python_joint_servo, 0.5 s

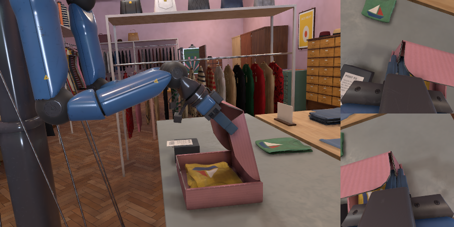R joints -9 -6 112 -10 -64 16, 544 -180 235, 68 -6 -73, -11 -99 -2, 6. L joints -23 -1 107 -19 -67 29, 548 86 236, 68 3 -73, 7 -100 3, 6. Torso joints 844. Base. Camera 326 -892 430, 6 98 -19, 99 -8 -7
right.servo_j([-0.155, -0.098, 1.952, -0.183, -1.121, 0.287])
right.gripper.move(0.006)
left.servo_j([-0.407, -0.019, 1.874, -0.329, -1.176, 0.510])
left.gripper.move(0.006)
torso.move(0.844)
base.move(0.000, 0.000, 0.000)

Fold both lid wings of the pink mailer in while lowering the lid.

right.servo_j([-0.181, -0.212, 1.952, -0.250, -0.895, 0.360])
right.gripper.move(0.000)
left.servo_j([-0.452, -0.122, 1.867, -0.441, -0.988, 0.624])
left.gripper.move(0.000)
